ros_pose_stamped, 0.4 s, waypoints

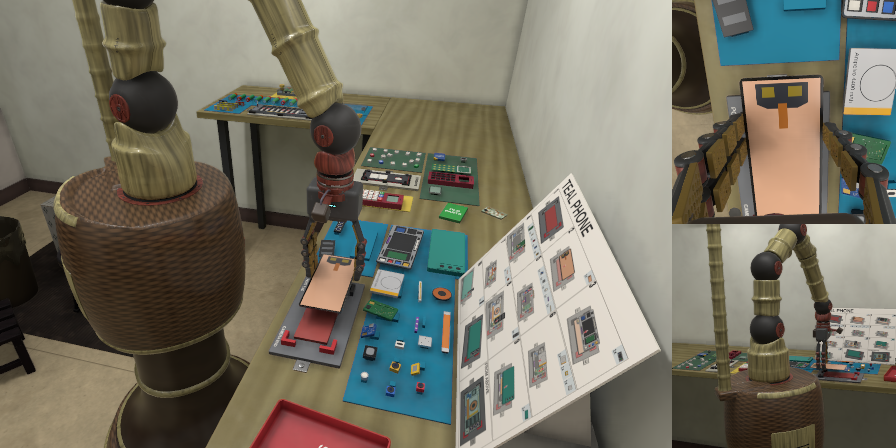R 277 -371 60, 1 0 -100, 74 -68 1, 77. Camera -65 -991 577, 42 75 -51, 88 -48 2
pose: {position: {x: 0.2769, y: -0.3709, z: 0.0599}, orientation: {x: 0.915, y: 0.403, z: 0.005, w: 0.001}}
gripper: {position: 0.0769}

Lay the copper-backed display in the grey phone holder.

pose: {position: {x: 0.2403, y: -0.4049, z: 0.0353}, orientation: {x: 0.917, y: 0.398, z: 0.003, w: 0.003}}
gripper: {position: 0.0727}
